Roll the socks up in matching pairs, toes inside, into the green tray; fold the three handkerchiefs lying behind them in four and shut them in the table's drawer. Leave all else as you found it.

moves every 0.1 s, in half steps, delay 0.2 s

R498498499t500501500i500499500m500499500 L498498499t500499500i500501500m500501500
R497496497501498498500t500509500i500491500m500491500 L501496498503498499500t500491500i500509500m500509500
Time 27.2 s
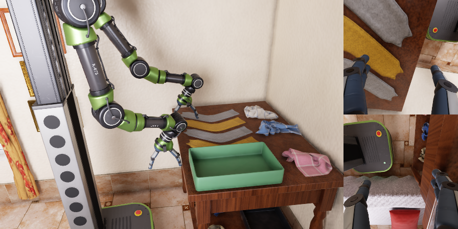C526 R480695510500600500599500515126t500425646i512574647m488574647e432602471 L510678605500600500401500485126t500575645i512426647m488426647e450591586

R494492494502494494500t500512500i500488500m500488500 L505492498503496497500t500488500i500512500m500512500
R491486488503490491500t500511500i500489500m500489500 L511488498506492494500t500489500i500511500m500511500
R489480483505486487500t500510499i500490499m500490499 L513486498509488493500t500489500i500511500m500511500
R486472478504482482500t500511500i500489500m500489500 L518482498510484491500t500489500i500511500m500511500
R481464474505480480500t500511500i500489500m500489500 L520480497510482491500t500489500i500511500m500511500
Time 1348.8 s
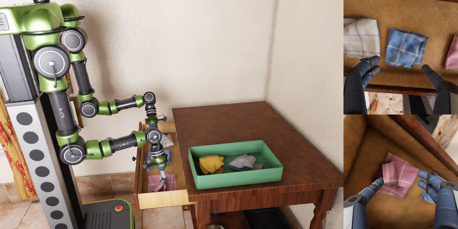C526 R468708507479594528442465574073t500454646i512544646m488544647e388644476 L464699582507600501507500400089t500554646i512447647m488448647e374644586

R506504501510538503500t500498500
R506506499510538503500
R506508499510538503500i500501500m500501500
R507508497510538503500
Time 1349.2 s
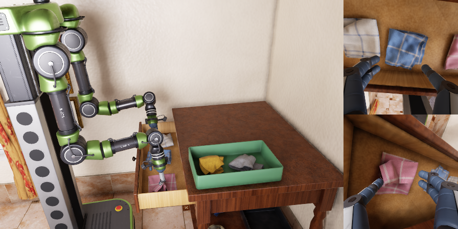C526 R469708507484592536460460582075t500453646i512546646m488546647e388644477 L464699582507600501507500400089t500554646i512447647m488448647e374644586

R508510499510538503500t500499500i500502500m500502500
R508510499510540503500
R510512500510538503500t500499500
R508512499510534503500
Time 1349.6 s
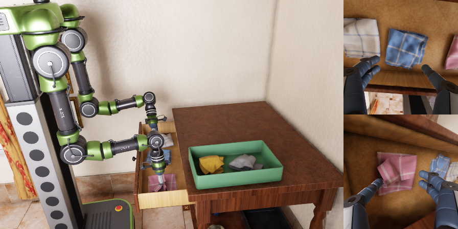C526 R470710507490589544478455587077t500452646i512546646m488546647e388644477 L464699582507600501507500400089t500554646i512447647m488448647e374644586

R509514497508530501500
R507518497506524501500
R505520497504520501500
R504522499504518501500
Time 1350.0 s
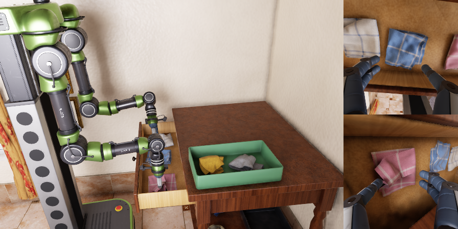C526 R472712507498587550496450587079t500452646i512547646m488547647e389644477 L464699582507600501507500400089t500554646i512447647m488448647e374644586

R504522499504516499500
R502520498504514499500
R500516498502510498500
R500510498502508500500
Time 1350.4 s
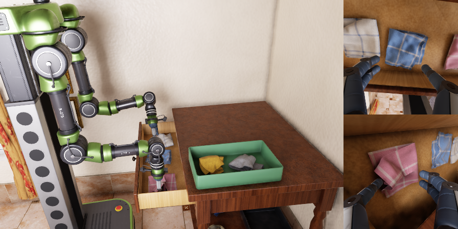C526 R473715507503586552505448586079t500451646i512547646m488547647e389644477 L464699582507600501507500400089t500554646i512447647m488448647e374644586

hold
hold
hold
R498500502
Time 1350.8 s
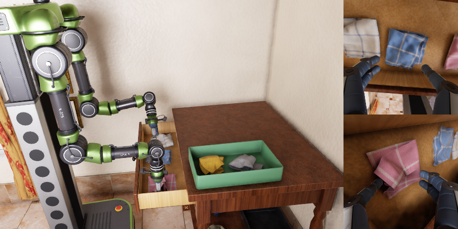C526 R473717507505585553509447584079t500452646i512547646m488547647e389644477 L464699582507600501507500400089t500554646i512447647m488448647e374644586

R497500504
R499504506
R499506508
R498506510
R498506512
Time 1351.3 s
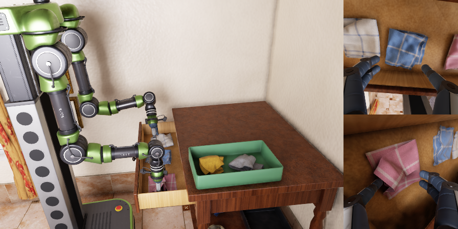C526 R473717507505585553509447584079t500451646i512547646m488547647e389644477 L464699582507600501507500400089t500554646i512447647m488448647e374644586

R498506512
R498506512500498498500
R498504512
R498502512
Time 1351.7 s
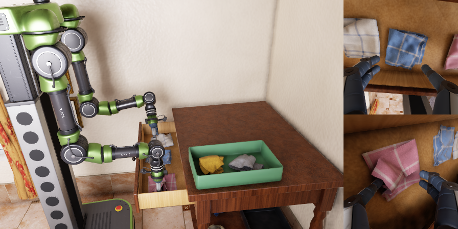C526 R473719509505585553509447584079t500451646i512547646m488547647e389644477 L464699582507600501507500400089t500554646i512447647m488448647e374644586

R500502514500500500500
R500502514
R500500516
R498500516
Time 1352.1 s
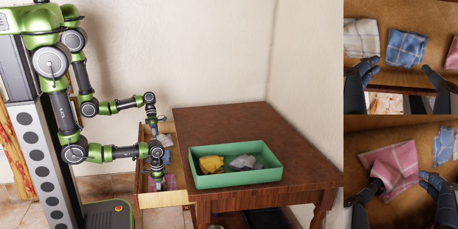C526 R473719511506585553508447584079t500451646i512547646m488547647e389644477 L464699582507600501507500400089t500554646i512447647m488448647e374644586

R498500516
R500500514
R500500512
R503500509
